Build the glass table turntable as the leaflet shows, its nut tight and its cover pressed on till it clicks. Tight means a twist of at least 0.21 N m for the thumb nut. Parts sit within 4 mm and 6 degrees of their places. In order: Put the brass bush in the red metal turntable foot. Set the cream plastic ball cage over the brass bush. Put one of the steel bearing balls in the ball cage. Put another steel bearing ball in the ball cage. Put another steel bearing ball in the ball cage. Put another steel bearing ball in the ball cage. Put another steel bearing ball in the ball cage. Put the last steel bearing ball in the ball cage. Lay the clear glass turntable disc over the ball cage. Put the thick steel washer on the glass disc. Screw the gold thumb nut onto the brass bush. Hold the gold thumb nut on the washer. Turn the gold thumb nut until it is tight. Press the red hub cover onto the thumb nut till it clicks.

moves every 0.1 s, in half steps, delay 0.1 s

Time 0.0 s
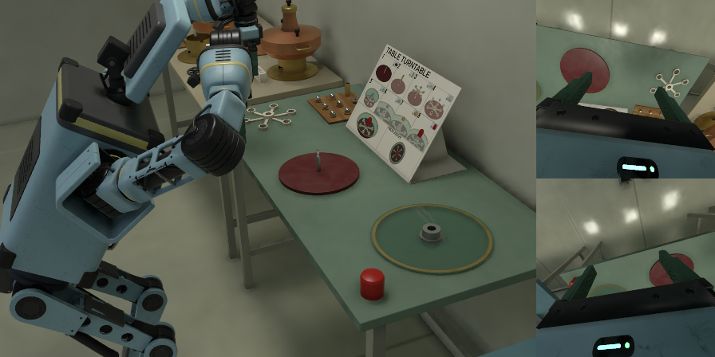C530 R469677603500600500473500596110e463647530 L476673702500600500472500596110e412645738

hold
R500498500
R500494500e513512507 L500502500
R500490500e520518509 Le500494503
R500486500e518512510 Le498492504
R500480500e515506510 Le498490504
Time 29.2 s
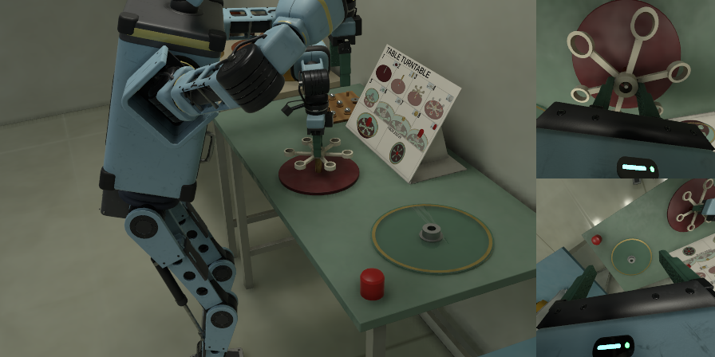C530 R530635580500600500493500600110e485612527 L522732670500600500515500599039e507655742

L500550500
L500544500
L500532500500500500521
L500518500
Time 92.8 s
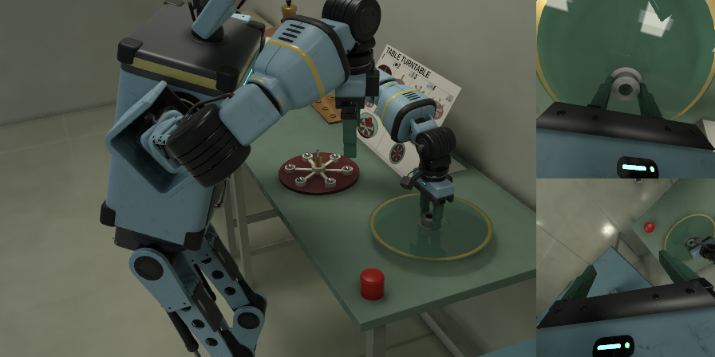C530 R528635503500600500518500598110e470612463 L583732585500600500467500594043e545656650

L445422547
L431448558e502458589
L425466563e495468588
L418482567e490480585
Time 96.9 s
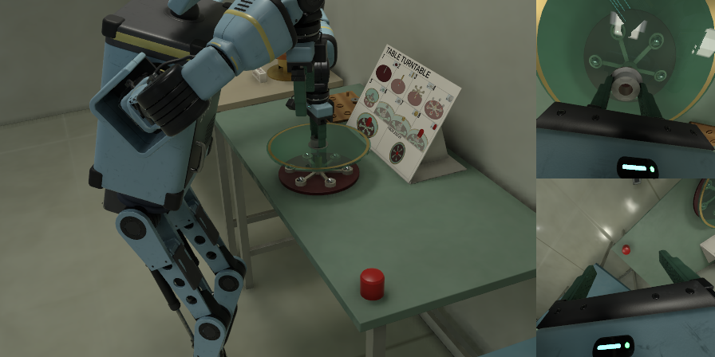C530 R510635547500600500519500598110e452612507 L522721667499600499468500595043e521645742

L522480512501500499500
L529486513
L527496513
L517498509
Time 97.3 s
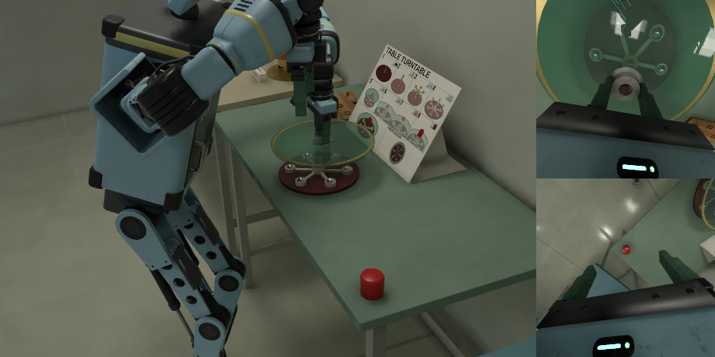C530 R510635547500600500519500598110e452612507 L527719670500600500468500595043e520644744

L510496504
hold
hold
hold
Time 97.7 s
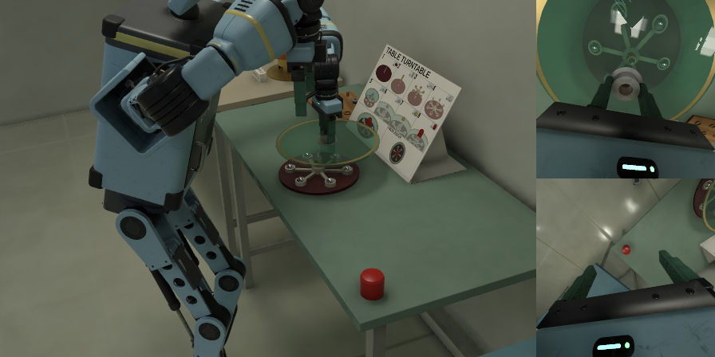C530 R510635547500600500519500598110e452612507 L529719671500600500468500595043e520644745

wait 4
L479500498
L460506496
L463518496
L480526497
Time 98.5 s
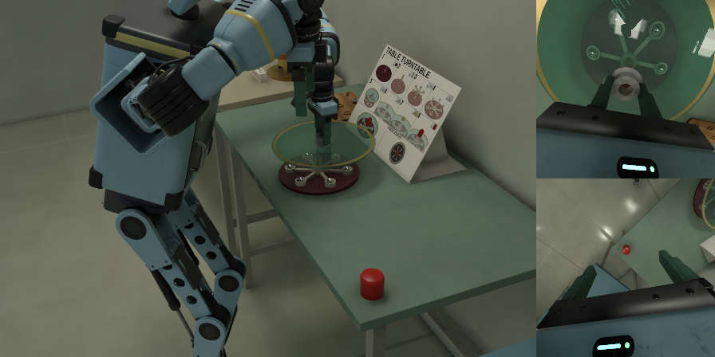C530 R510635547500600500519500598110e452612507 L524721670500600500467500595043e520646745

L490534498
L497534500
L500534500
L500532500e502514493
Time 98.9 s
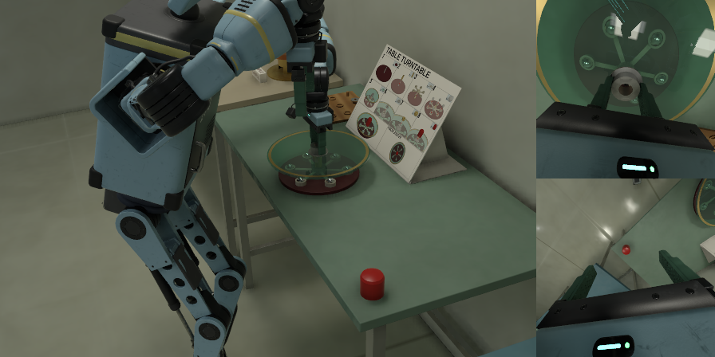C530 R510635547500600500519500598110e452612507 L522730670500600500468500595043e520651743

L497530500e502512493
L500532500499500499519e502514496
L500518500
hold
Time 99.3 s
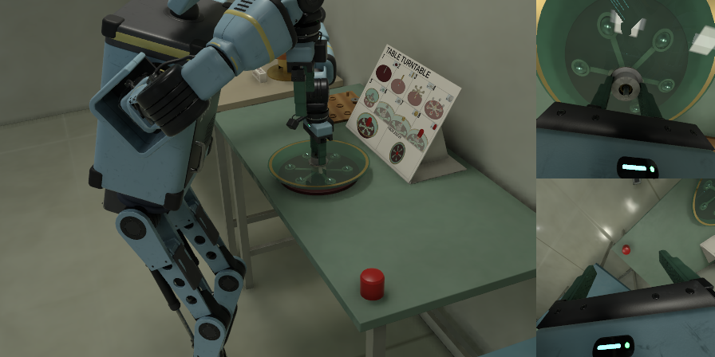C530 R510635547500600500519500598110e452613507 L522738670501600500468501595052e520654742

hold
hold
hold
L500476500
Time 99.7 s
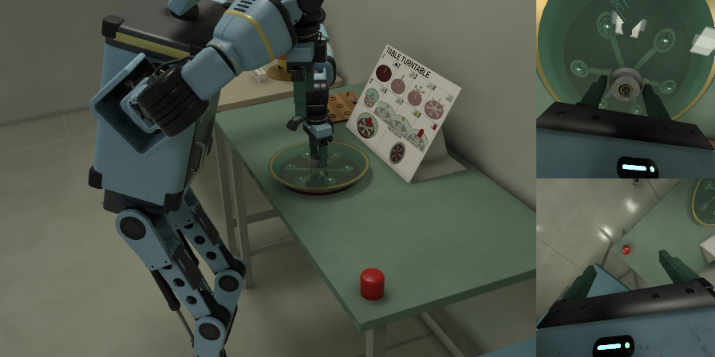C530 R510635547500600500519500598110e452613507 L522738670501600500468501595062e520654742

L500450503
L501428513
L501422530501498501500
L503452564501496501500
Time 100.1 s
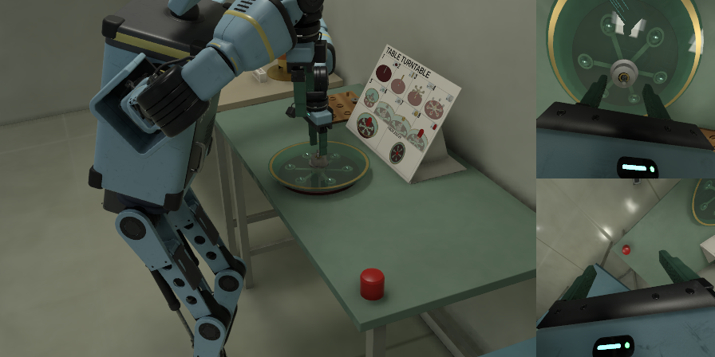C530 R510635547500600500519500598110e452613507 L522723673500600500467500594062e518647748

L505494592500494500497e439486583
L506514608500492500500
L507512609501492501500
L509512611501494501500
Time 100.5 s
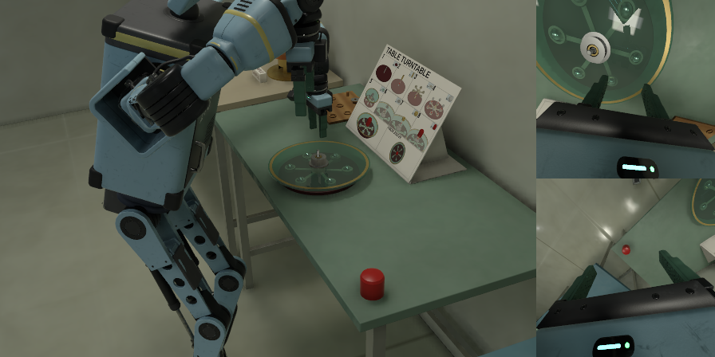C530 R510635547500600500519500598110e452612507 L524724695500600500462500593059e502645766

L510508609500494500500
L512504611500492500500
L513500609500492500497
L514500608501492499500
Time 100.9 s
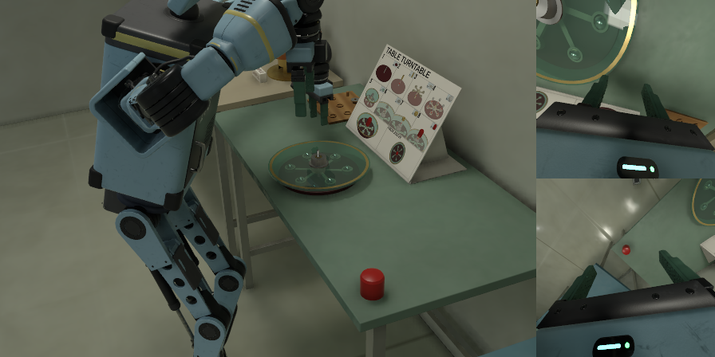C530 R510635547500600500519500598110e452612507 L526725720500600499457501590056e482646779

L517500608503494500500
L519500609501494501500
L520500608500492500500
L523500608501492499500
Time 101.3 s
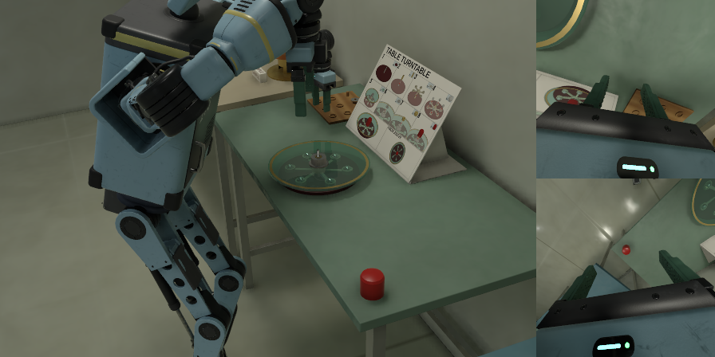C530 R510635547500600500519500598110e452612507 L530725744499600499452500588056e469646784

L526500605501494499500
L532500605500494500500
L537500603500492500497
L543502600501492501500
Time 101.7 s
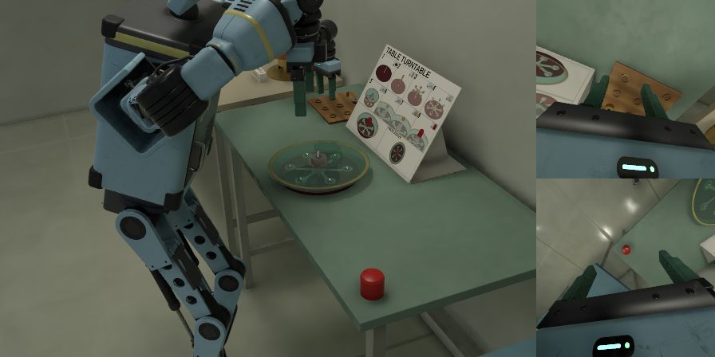C530 R510635547500600500519500598110e452612507 L537725767499600499448501585053e466646785

L551502597503492500500
L563502589501492499500
L573506577500494500500e574498476
L578526553500494500500
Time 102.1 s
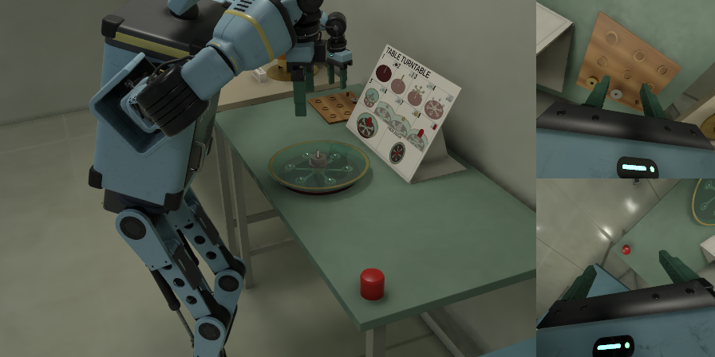C530 R510635547500600500519500598110e452613507 L550726786499600499443500582053e477646782

L577542531501494499500
L553550513503494500500
L534538504
L516522502501498499500
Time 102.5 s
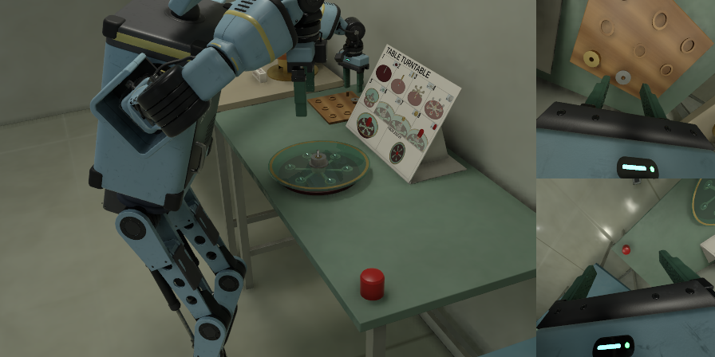C530 R510635547500600500519500598110e452613507 L562734791499600500440500580053e493649773

L506508500
L501502499
hold
hold
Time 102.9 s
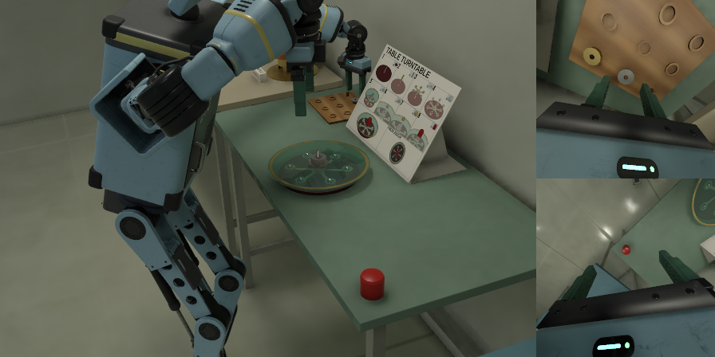C530 R510635547500600500519500598110e452613507 L563736791500600500440500580053e494650772

hold
L499518499
L500534497
L500538497
L500530500
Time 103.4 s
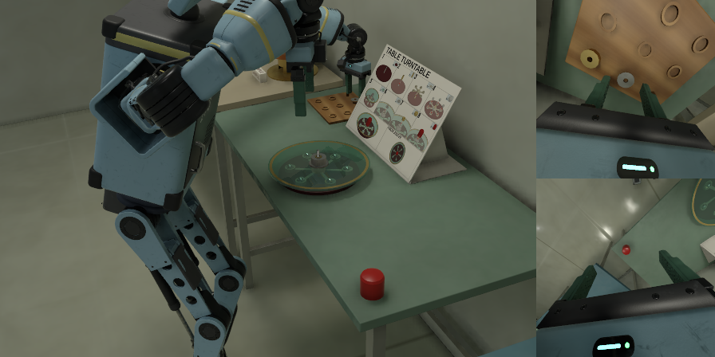C530 R510635547500600500519500598110e452613507 L563740790500600500440500580053e496653771

L500518500
hold
hold
L499500501500500500460
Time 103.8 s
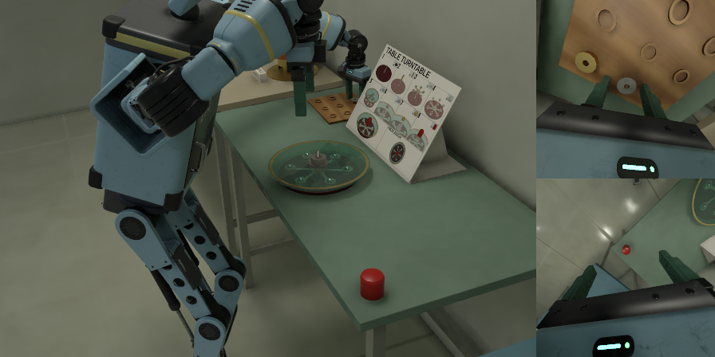C530 R510635547500600500519500598110e452613507 L563744790500600500440500580053e497654770

L499500501500500500460
L500500500500500500460
L500500500500500500467
hold
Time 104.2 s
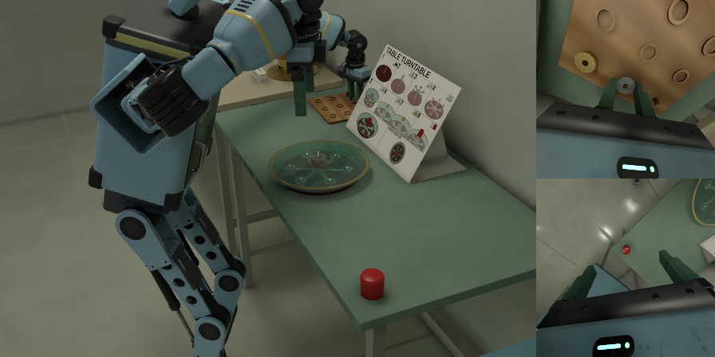C530 R510635547500600500519500598110e452613507 L563744790500600500440500580029e497654770

hold
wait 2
L500478500
L500452500
L500426500
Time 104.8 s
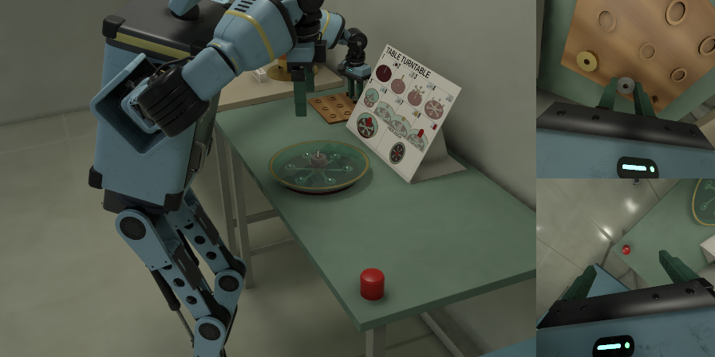C530 R510635547500600500519500598110e452613507 L563739791500600500440500580029e495651772

L497410500
L492406497500496500500
L480416491500492500500
L458450471500482500500
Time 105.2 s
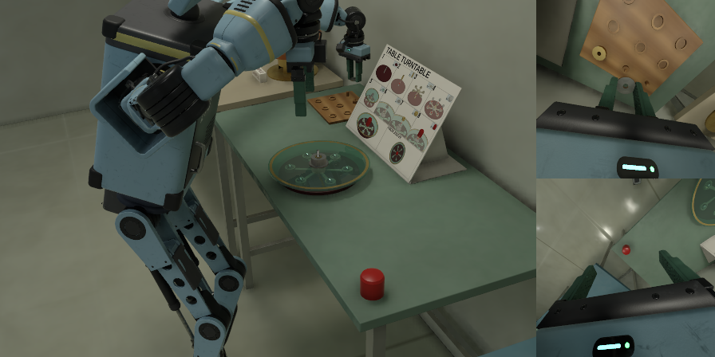C530 R510635547500600500519500598110e452613507 L560719790500600500438500578029e486645777

L440484449499470501500
L441500432499464501500
L449500421499464501500
L457500414499464501500
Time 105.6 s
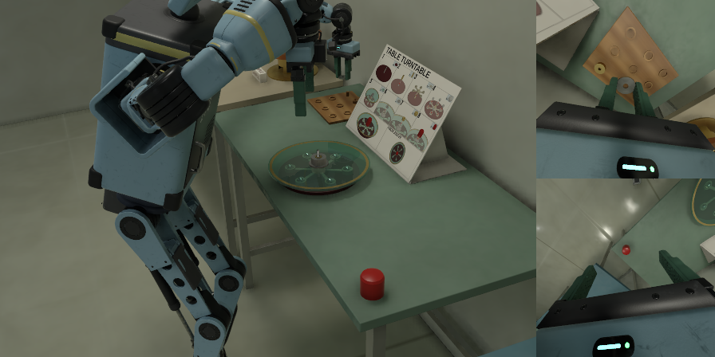C530 R510635547500600500519500598110e452613507 L548717776500600500420500560029e473645783

L462502411499464501500
L467502410499466501500
L468500409499464501500
L471500409499464501500
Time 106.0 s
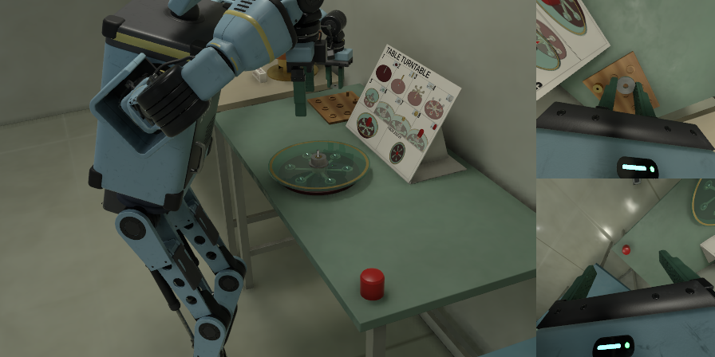C530 R510635547500600500519500598110e452613507 L541717756500600500407500537029e470645784

L472500407497464500500
L474500409500464500500
L477500409500464500500e534492489
L478500408499464501500e541488485
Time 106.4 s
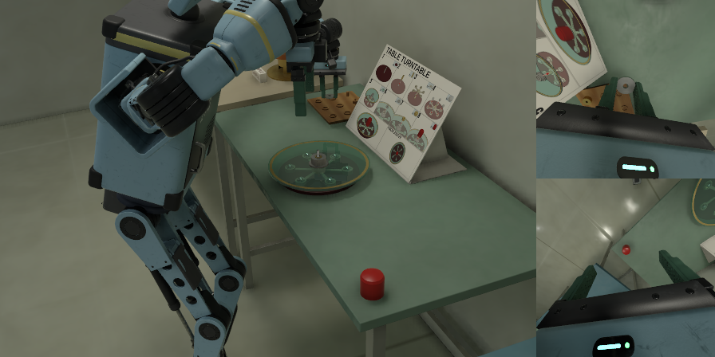C530 R510635547500600500519500598110e452612507 L535717736500600500401500510029e475645782

L478498408497464500500e546488481
L478502408499464501500
L481498408500464500500
L481500408500464500500
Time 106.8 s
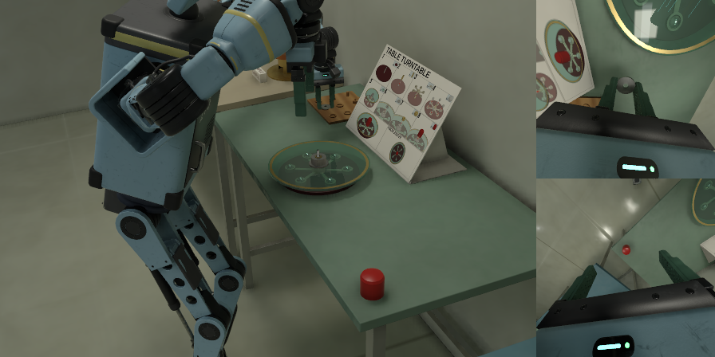C530 R510635547500600500519500598110e452612507 L530717716500600500401500483029e487643777

L481500408499464501500
L481500408499464501500e570492452
L481498408499464501500e572490442
L484498408500464500500
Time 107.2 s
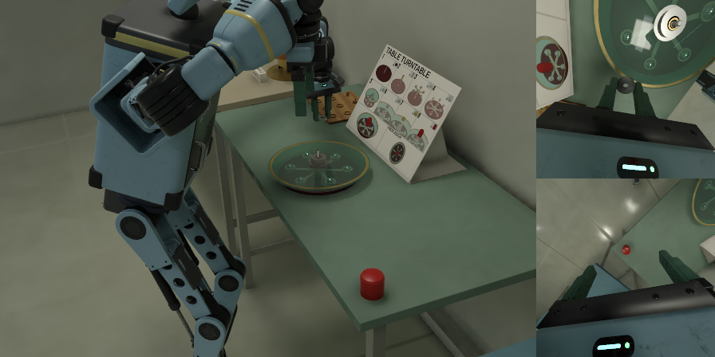C530 R510635547500600500519500598110e452613507 L526717695499600500409500457029e503641766

L484498408499464499500
L484502413500466500500
L486500419499468501500
L492500439497476500500e537498446
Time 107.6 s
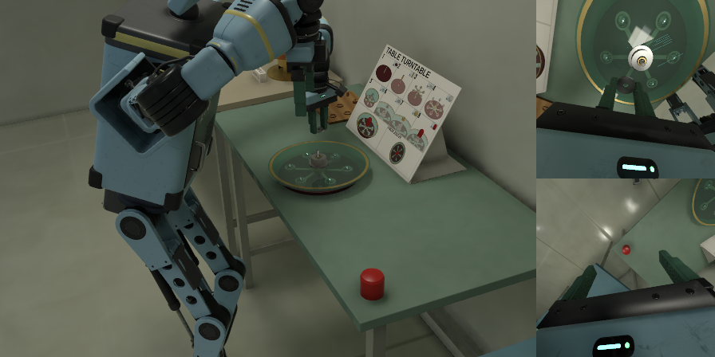C530 R510635547500600500519500598110e452612507 L523717676500600500423500436029e516642750

L494500462500486500500
L496498482500492500500
L497500491
hold
